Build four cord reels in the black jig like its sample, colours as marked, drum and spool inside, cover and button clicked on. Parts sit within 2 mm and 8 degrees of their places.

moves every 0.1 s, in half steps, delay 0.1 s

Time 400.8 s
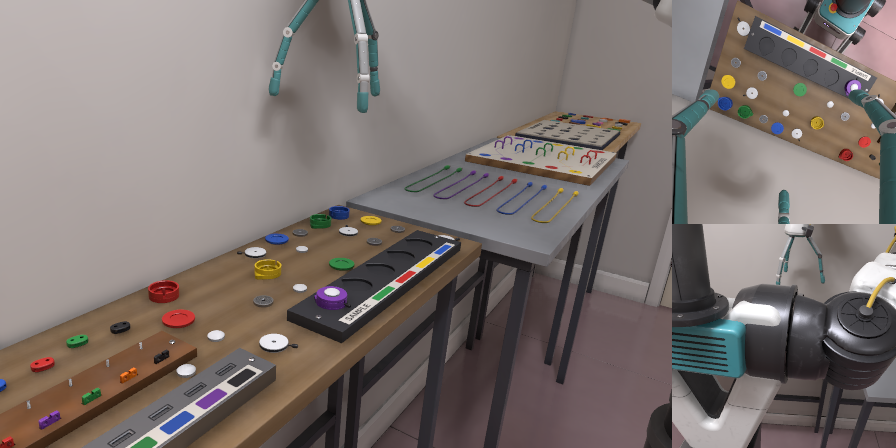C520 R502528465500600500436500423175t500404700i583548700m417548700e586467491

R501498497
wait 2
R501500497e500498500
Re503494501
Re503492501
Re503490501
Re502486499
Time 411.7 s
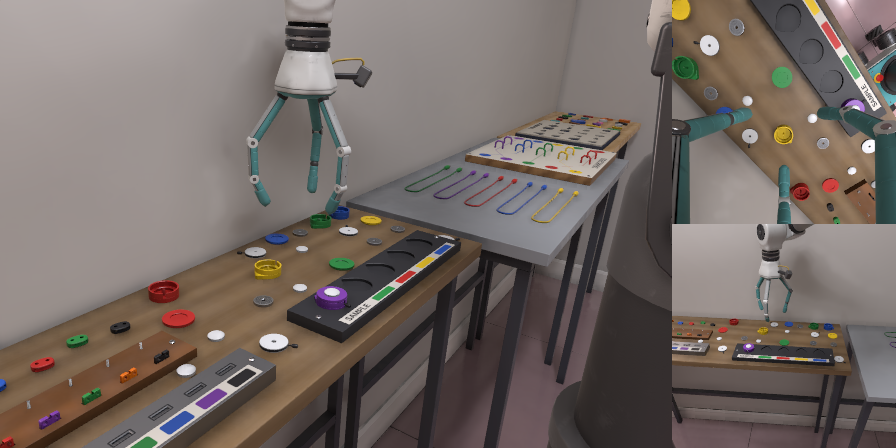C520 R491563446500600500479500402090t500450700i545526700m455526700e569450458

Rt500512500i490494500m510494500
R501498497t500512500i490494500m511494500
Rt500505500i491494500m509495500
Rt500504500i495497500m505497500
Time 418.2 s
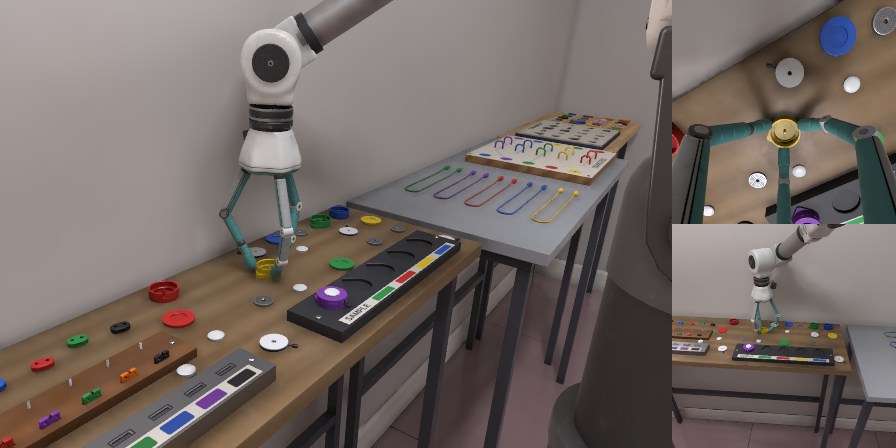C520 R479588442500600500600500496035t500477699i521514699m480511699e551463454

R502472496500504500500
R503460498500512500500
R518450502500530500500
R544442509500554500500
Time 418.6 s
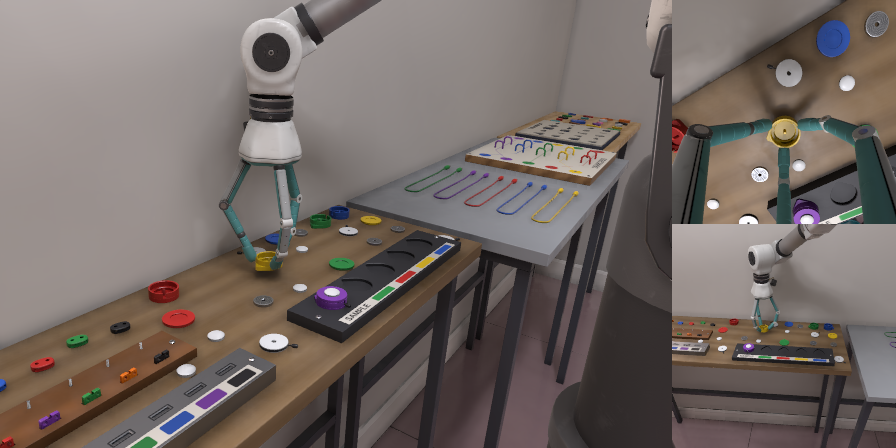C520 R480584442500600500600500494035t500477699i521514699m480511699e552461454

R575450516500574500500i489491496
R598466522500586500500
R610484526500590500500
R614494529500592500500
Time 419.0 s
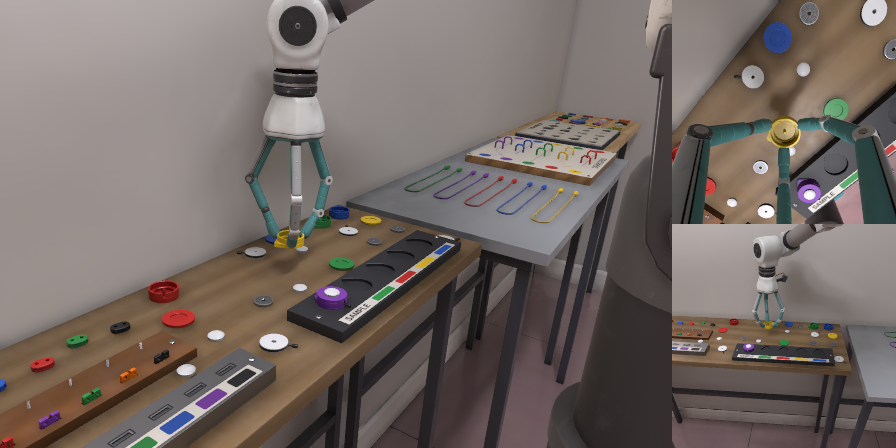C520 R489576445499600500591501459035t500477699i521513699m480511699e564456457

R614498529500592500500e608486501
R616498528499592498500
R616498528499592498500
R616498528499592498500i487491496m512494496
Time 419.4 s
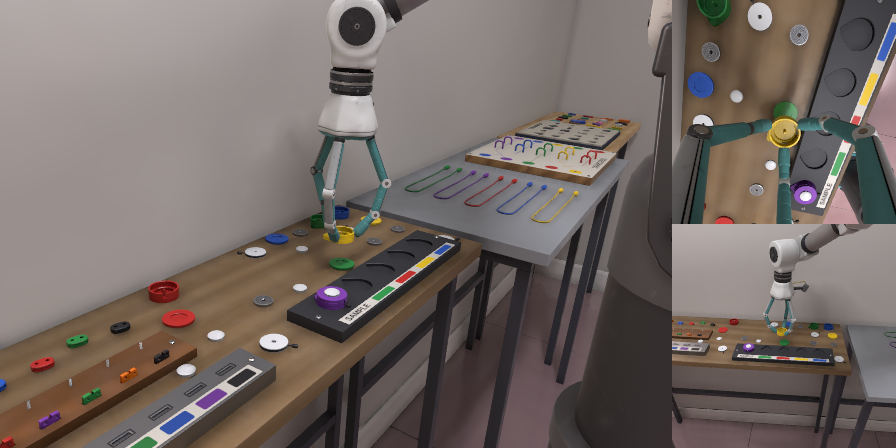C520 R508576450499600500559501419035t500477699i521513699m480511699e582453458

R606506524499588498500t500511497
R594518520500582500500i486490495m513493496
R569526515502564499500
R541528509502540499500m513492496
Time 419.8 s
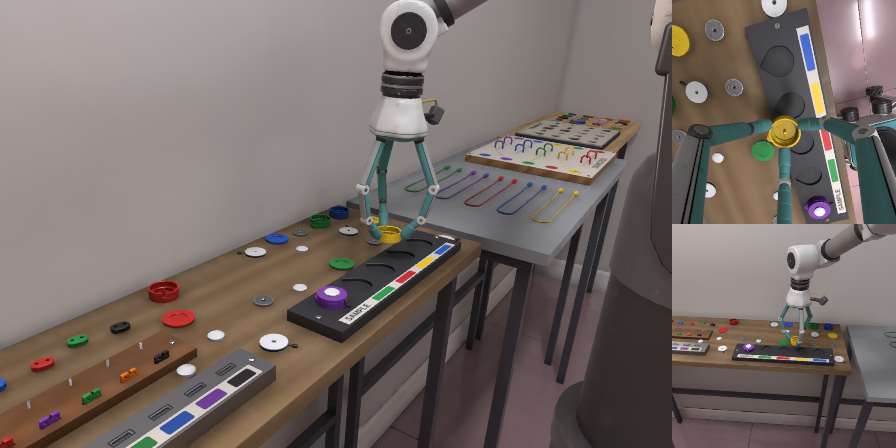C520 R526577455500600500512500401035t500477699i521513699m481512699e598452455

R516522502502520499500t500512497i485490495
hold
Ri484490495m514491496
hold
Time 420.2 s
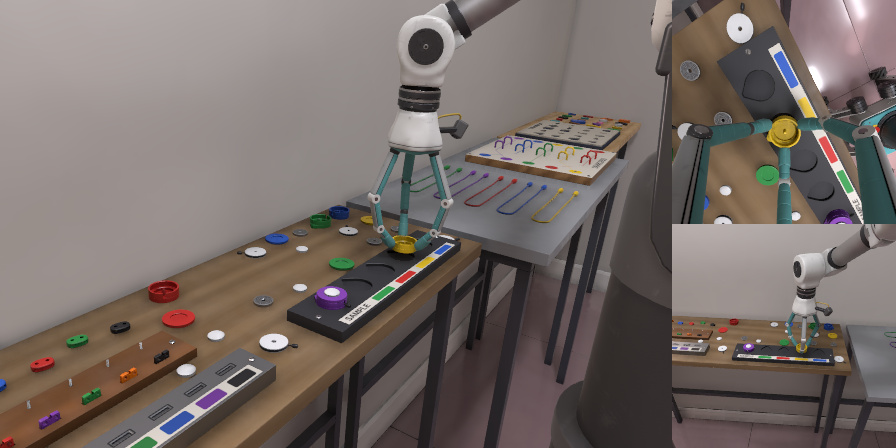C520 R531581456500600500494500400034t500477699i521513699m481512699e601453455

Rt500513496i484489494m515491495
hold
R501498497i483488494
R499504498t500513496m516491494
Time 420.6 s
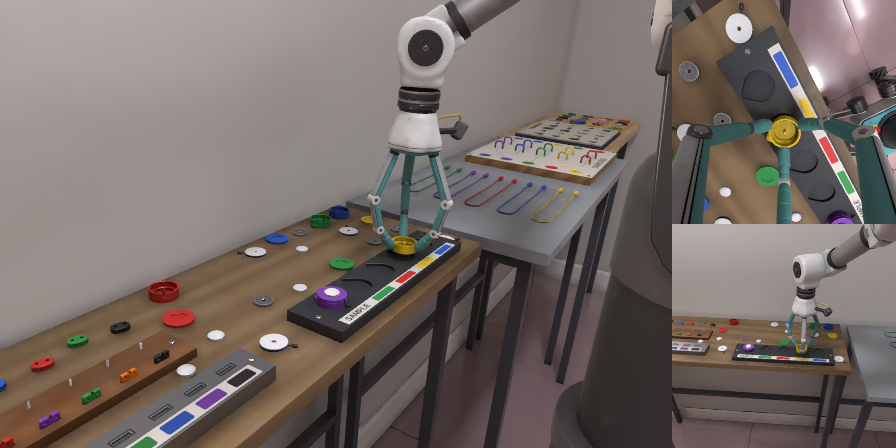C520 R531582456500600501494501400034t500477699i521513699m480512699e601454455

R499510498500498500500
R499514498
R499516498
R499512498
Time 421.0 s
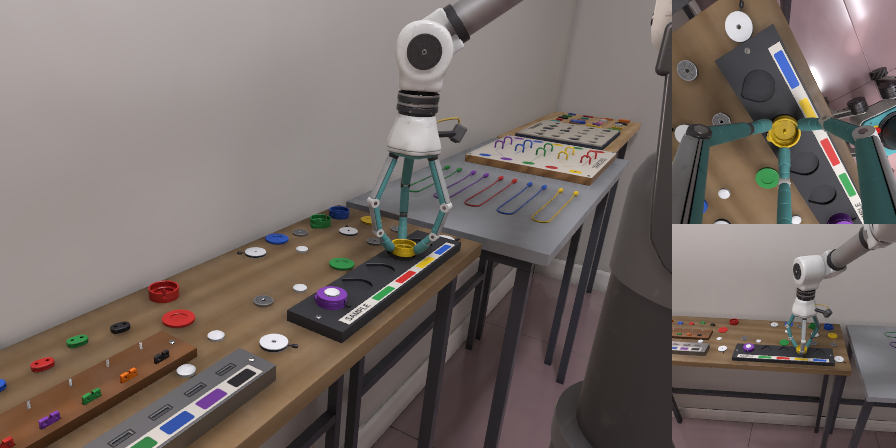C520 R531583457500600500495500400034t500477699i521513699m481512699e600454455

R501510497
hold
R501502497m515490495
hold
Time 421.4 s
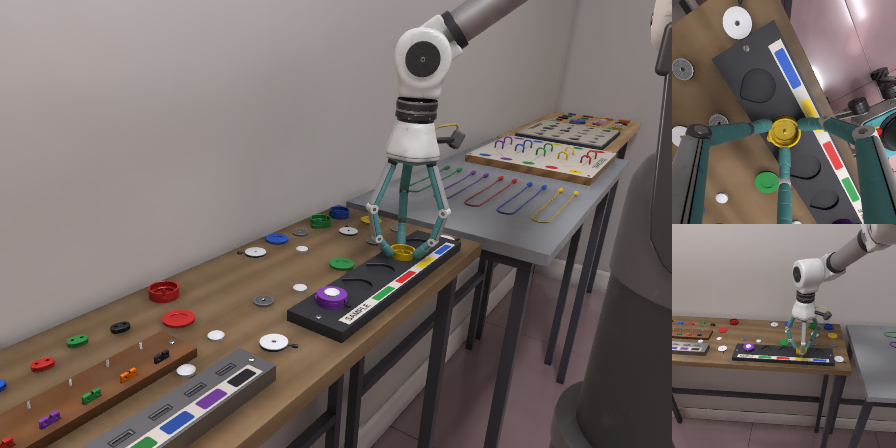C520 R530585457500600500495500400034t500477699i521513699m481512699e599455455

hold
R501496497t500507499i491494498m508495498
R501494497t500500499i500500501m501500500
Rt500499500i501500500m499500500
Rt500499500i501501500m499501500
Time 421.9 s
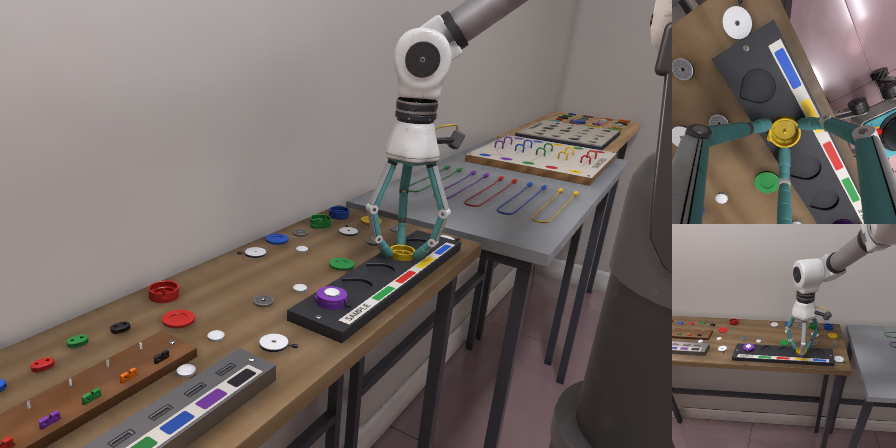C520 R530585457500600500495500400037t500476699i523514700m480513699e599455455

R501490497t500498500i501501499m498501499
R501482497t500498500i502501500
R500468500t500495500i504502500m495502500
R495458508i503501500m495502501e518482498
